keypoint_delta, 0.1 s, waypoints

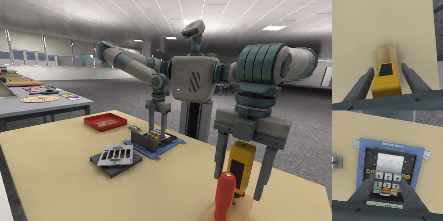R -30 325 728, 0 100 0, 78 0 -63, 67. L 175 246 295, 0 100 0, 74 0 -68, 77. Base. Camera 376, 1 27 96, 100 -5 0

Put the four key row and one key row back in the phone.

R500510500508500493492500507 L499500500501500501500500500 B500500500
